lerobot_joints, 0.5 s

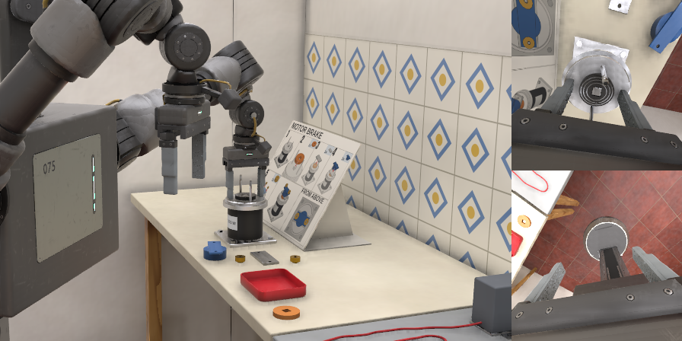R joints 138 -3 -84 108 -73 46 -149, 314 43 336, 0 0 -100, 0 -100 0, 110. L joints 129 55 90 68 66 32 -92, 172 827 124, 0 0 -100, -79 -61 0, 72. Torso joints 707. Camera 785 -1153 621, -28 94 -21, 96 29 1
{"right_j1.pos": 137.9, "right_j2.pos": -2.7, "right_j3.pos": -84.1, "right_j4.pos": 108.4, "right_j5.pos": -73.3, "right_j6.pos": 45.6, "right_j7.pos": -149.2, "right_grip.pos": 100, "left_j1.pos": 129.2, "left_j2.pos": 55.1, "left_j3.pos": 90.4, "left_j4.pos": 67.9, "left_j5.pos": 65.5, "left_j6.pos": 32.2, "left_j7.pos": -92.5, "left_grip.pos": 65, "t1.pos": 706.6}

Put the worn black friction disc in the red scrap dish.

{"right_j1.pos": 137.9, "right_j2.pos": -2.7, "right_j3.pos": -84.1, "right_j4.pos": 108.4, "right_j5.pos": -73.3, "right_j6.pos": 45.6, "right_j7.pos": -149.2, "right_grip.pos": 100, "left_j1.pos": 129.2, "left_j2.pos": 55.1, "left_j3.pos": 90.4, "left_j4.pos": 67.9, "left_j5.pos": 65.5, "left_j6.pos": 32.2, "left_j7.pos": -92.4, "left_grip.pos": 37, "t1.pos": 706.6}
